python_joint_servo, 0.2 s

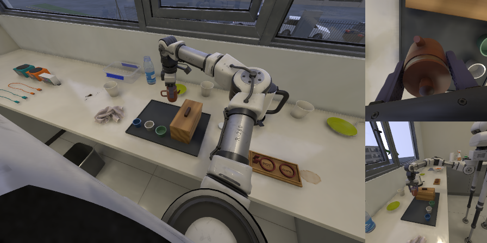R joints 4 106 -94 77 -74 90 -44, 729 346 177, 1 0 -100, -89 -45 -1, 57. Torso joints 561. Base. Camera 240 36 600, 59 30 -75, 45 -89 0
arm.servo_j([0.067, 1.852, -1.633, 1.347, -1.292, 1.571, -0.762])
arm.gripper.move(0.057)
torso.move(0.561)
base.move(0.000, 0.000, 0.000)

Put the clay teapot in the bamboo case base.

arm.servo_j([0.203, 1.906, -1.573, 1.462, -1.240, 1.607, -0.735])
arm.gripper.move(0.048)
